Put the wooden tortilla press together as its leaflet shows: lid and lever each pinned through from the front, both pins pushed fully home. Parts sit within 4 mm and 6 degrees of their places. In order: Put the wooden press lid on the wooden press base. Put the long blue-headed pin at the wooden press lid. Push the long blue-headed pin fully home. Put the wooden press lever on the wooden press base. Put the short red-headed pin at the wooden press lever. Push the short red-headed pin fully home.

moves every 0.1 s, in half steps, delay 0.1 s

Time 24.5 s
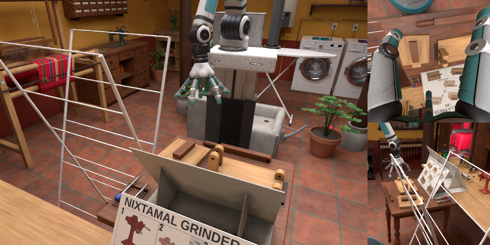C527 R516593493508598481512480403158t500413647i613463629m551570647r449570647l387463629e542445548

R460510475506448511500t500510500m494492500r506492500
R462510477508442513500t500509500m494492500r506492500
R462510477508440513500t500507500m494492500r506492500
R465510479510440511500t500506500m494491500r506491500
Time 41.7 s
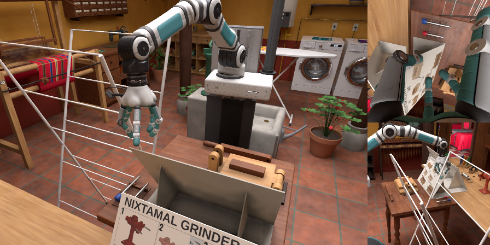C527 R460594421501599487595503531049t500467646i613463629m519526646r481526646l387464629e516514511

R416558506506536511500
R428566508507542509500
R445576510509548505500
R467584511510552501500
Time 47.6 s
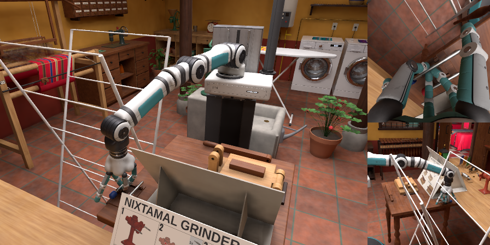C527 R442650429496599511590508457007t500489646i594470644m507510646r493510646l401468640e505560501

R507430503500506502500
R515408506500510502500
R530398512501516504500i498501501l499500499
R547406518501524506500
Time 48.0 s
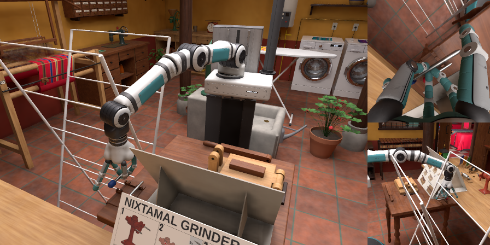C527 R445634430495599511587510452007t500489646i593470643m506510646r493510646l402468641e507541502

R564418523501532508500
R576432525501540510500
R583446527500546512500
R587460526498548512500
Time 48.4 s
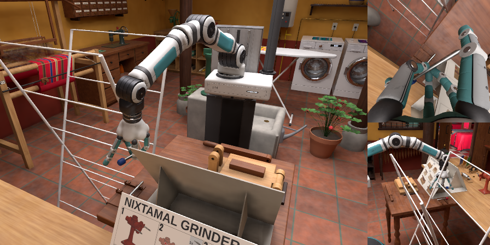C527 R459617434491599513570516430007t500489646i591471645m507510646r493510646l404469643e518517507

R587470528498550512500
R585476528498552514500
R587480526496552515500
R587484526496552513500
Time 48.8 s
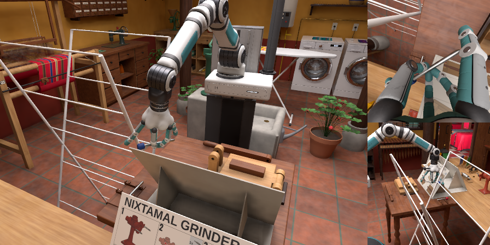C527 R478611440486598515536519409007t500489646i591471645m507510646r493510646l404469643e530503513

R587490528496552513500
R587494528494550515500
R587494526494550515500
R585496526492550513500
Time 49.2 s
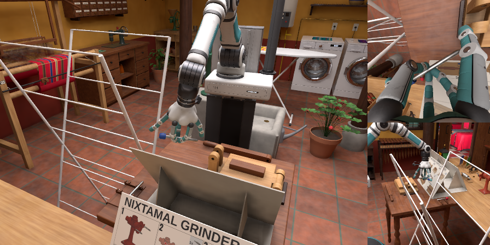C527 R498610445481597517497517401007t500489646i591471645m507510646r493510646l404469643e540495517

R585500526492550513500
R585502526492550515500i498500500m495490494r505490494
R584504524490548516500
R582506525490548516500
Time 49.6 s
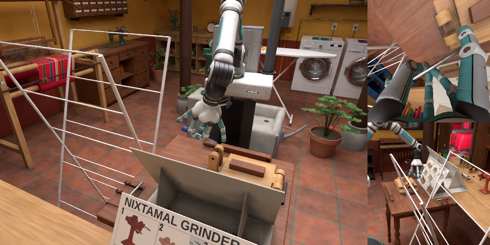C527 R517610451476595519459508409007t500489646i590471645m507510646r493510646l404469643e549491521

R582508525490548516500
R582510525488548514500
R582512525488548514500
R582512523486548516500
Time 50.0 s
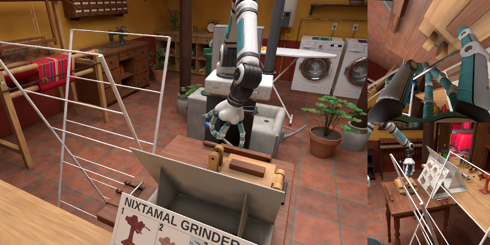C527 R536613456472594520429493430007t500489646i589471645m507509646r493510646l404469643e557489522

R582514523486548516500
R582516523486546516500
R582518523484546518500
R582520523484546518500
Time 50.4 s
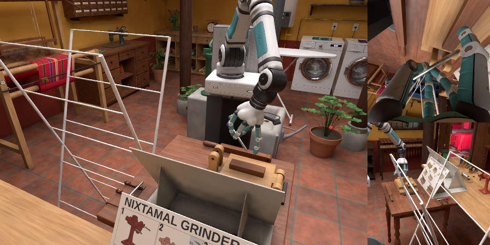C527 R554616460466592521411476461007t500489646i589471645m507509646r493509646l404469643e566490521

R582522521482546517500
R583524518482546517500
R585528518482546517500
R587532518482542517500
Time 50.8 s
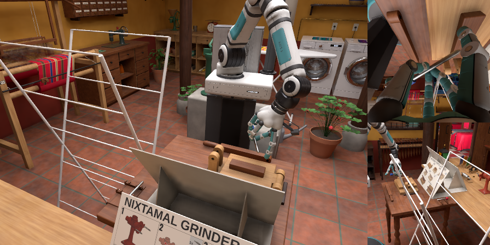C527 R573622464461589522408460498007t500489646i589471645m507509646r493509646l404469643e577494518

R591538515482538515500
R591544511484532512500
R583554504487524510500
R572560496491518507500
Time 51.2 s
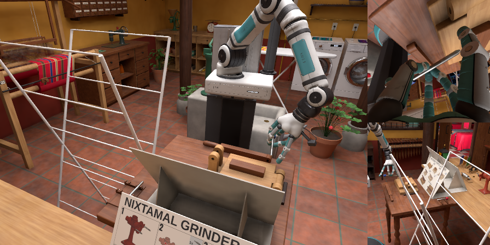C527 R593632466456587522417452527007t500489646i589471645m507509646r493509646l404469643e590504513

R547558487494512503500
R521550481496506501500
R503530479
R493512483
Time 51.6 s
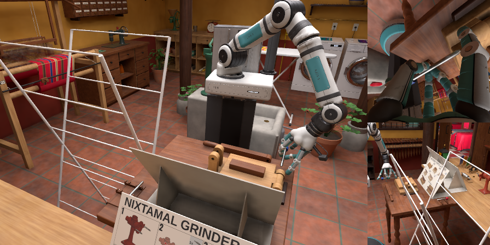C527 R602644462455586523421450535007t500489646i589471645m507509646r493509646l404469643e596514507

hold
R498498498
hold
R498498502
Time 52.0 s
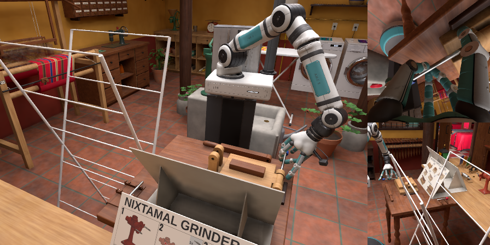C527 R602645460456587522421450535007t500489646i589471645m507509646r493509646l404469643e595515506

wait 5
R496498503
hold
hold
hold
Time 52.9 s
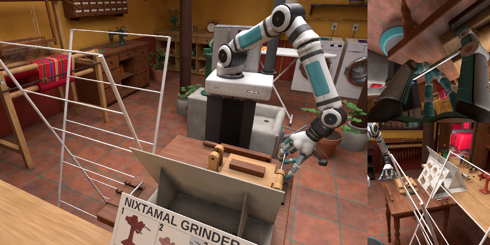C527 R601645460456587522421450535007t500489646i589471645m507509646r493509646l404469643e595515506

R498496500t500517489i501500500m493486490r509486490l496498497
R495496497502500500500t500519487m492485489r510485488
R495498493502502500500m491484489
R495500493t500520487i499501501
R495498493r509485489
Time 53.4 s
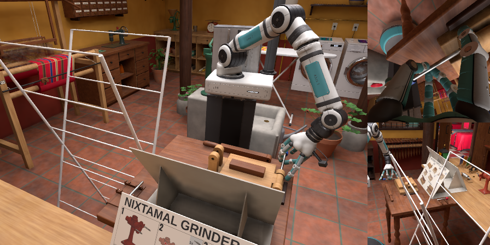C527 R600645459456587524421450536006t500489646i590471645m506509646r494509645l404469643e594516505

R495498493m492485489
R493498493
R493498493
R495496493
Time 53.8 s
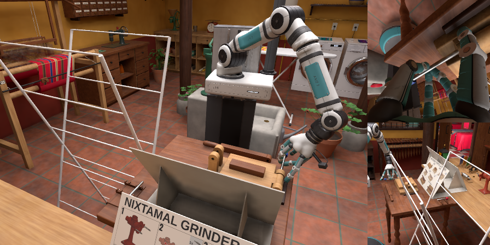C527 R599645457456587523421450536005t500489646i589471645m506509646r494509645l404469643e594517504

R495496493
R495498493
R495498493
R495498493
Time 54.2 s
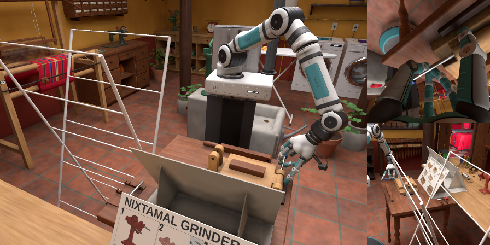C527 R598645454456587523421450536005t500489646i589471645m506509646r494509645l404469643e593518503

R495498493
R495498493
R495498493
R495498495
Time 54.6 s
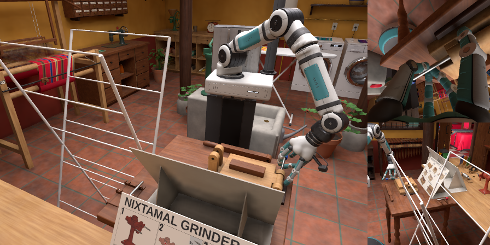C527 R597645452456587524421450536006t500489646i589471645m506509646r494509645l404469643e593519502

hold
hold
hold
Rt500511494m496492495r504492495l498499499
Rt500501500m500499500r500499500l499500500
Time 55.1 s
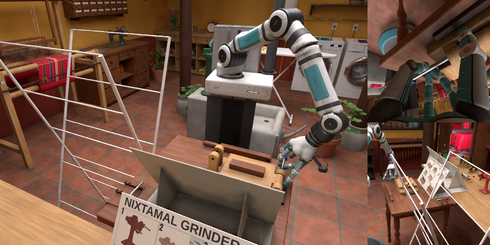C527 R597645452456587523421450536006t500488646i589471645m506509646r494509646l404469643e593519502

Rt500499500m500501500r500501500
Rm500501500r500501500l501500500
Rt500500498m501501499r500501499
R500496502t500500499i502499499l498499498
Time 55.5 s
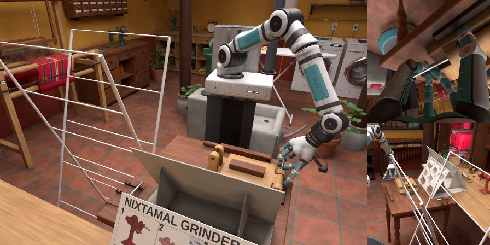C527 R597645452456587523421450536009t500487646i589471645m507510646r493510646l407470644e593519502

R506484499t500498500i512496493m501502500r499502500l490497494
R512472496500500498500t500498501i517494489m501502501r498502501l484495489
R516470500502500486500i517494488m501502501r498502501l487496491
R515474506504502473500t500499500i513496491l487496489
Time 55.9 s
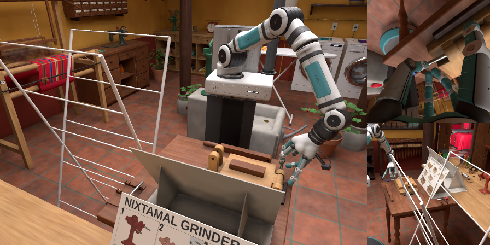C527 R600641451460588524419454535013t500485647i604466636m508512646r491512646l397466637e592516504

R510478513505502463500t500499500l492498493
R508486517502502457500i505499496r500501500l493498494
R507492519499504454500i502499498
R505494520495504452500l496499496
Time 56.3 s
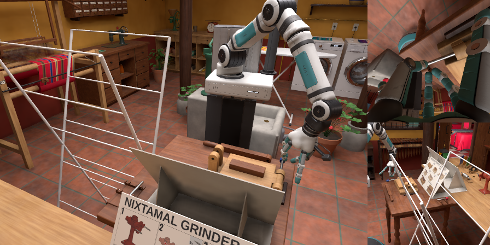C527 R603638454489596526409480536015t500484647i612464630m509512646r491513646l390464632e583507507

R503496520489504453500l498499498
R505496521484506456500
R505498523478506461500
R505500523475504469500
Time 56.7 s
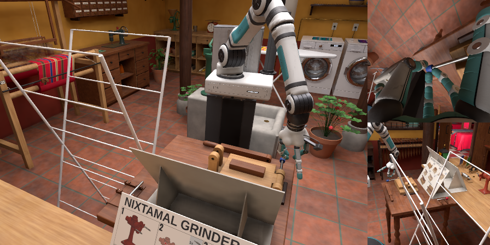C527 R606638458522597514409515539015t500484647i612463629m509512646r491513646l387463629e575499512

R505500523473502478500
R505500523470502486500
R506502525469500496500
R506504525468496505500
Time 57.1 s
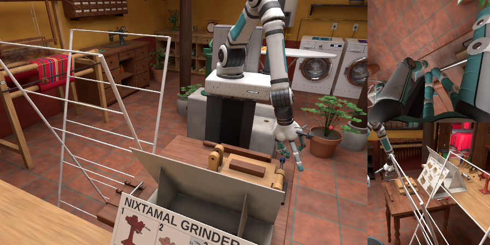C527 R607638462532595492412532535015t500484647i612463629m509512646r491513646l388463629e573493519

R508504525471492510500
R508502525472490518500
R506504525475488524500
R507504523479488525500
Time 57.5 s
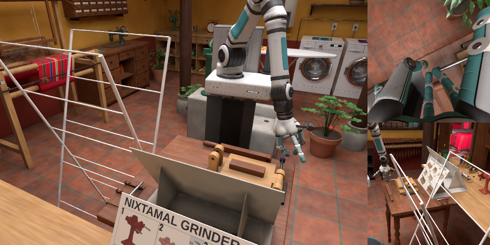C527 R609640467521594474406526522015t500484647i612463629m509512646r491513646l388463630e578489525

R506504515484492518500
R501502510493494511500
R499502508497496508500
R499500506499496508500
